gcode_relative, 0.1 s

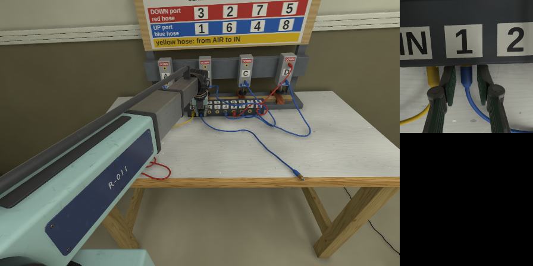R 846 -202 42, 32 0 -95, -1 -100 0, 27. Base. Camera 27 -236 563, 78 4 -62, 2 -100 -5

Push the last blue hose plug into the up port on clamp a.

G91 G1 X-3.3 Y-0.4 Z8.2 A-0.2 B-0.5 C-1.0 S26.9
